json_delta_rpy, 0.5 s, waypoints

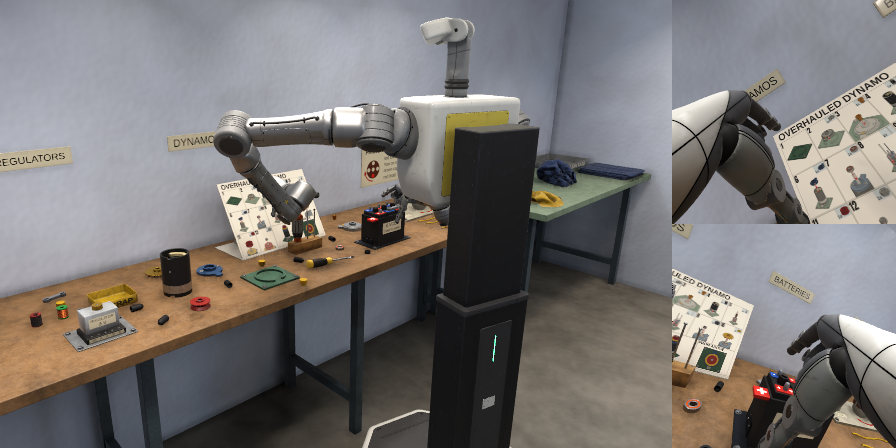R 488 -101 992, 61 21 -76, 79 -8 61, 74, tips 9 -10 133, 17 112 134, 7 47 80, -11 43 71. L 637 326 1042, 72 12 -69, -66 -20 -72, 74, tips 9 10 133, 17 -112 134, 6 -47 80, -11 -43 71. Base. Camera -1104 1010 1538, 83 -46 -30, -48 -88 1

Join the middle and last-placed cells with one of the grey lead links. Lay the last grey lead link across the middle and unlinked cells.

{"right": {"position": {"x": -0.1, "y": 2.1, "z": 0.3}, "rotation": {"roll": -0.1, "pitch": -0.1, "yaw": 0.0}, "thumb": {"thumb_x": 0.1, "thumb_y": -0.1, "thumb_z": 0.0}, "index": {"index_x": 0.1, "index_y": 0.1, "index_z": 0.0}, "middle": {"middle_x": 0.0, "middle_y": 0.0, "middle_z": 0.1}, "ring": {"ring_x": 0.0, "ring_y": -0.2, "ring_z": -0.7}}, "left": {"position": {"x": -0.4, "y": 2.3, "z": -0.5}, "rotation": {"roll": -0.1, "pitch": 0.0, "yaw": 0.0}, "thumb": {"thumb_x": 0.3, "thumb_y": 0.1, "thumb_z": 0.3}, "index": {"index_x": -0.1, "index_y": 0.0, "index_z": 0.1}, "middle": {"middle_x": 0.0, "middle_y": -0.5, "middle_z": -0.3}, "ring": {"ring_x": 0.0, "ring_y": 0.0, "ring_z": 0.1}}, "base": {"forward": 38.8, "left": 146.4, "turn_left": 5.8}}
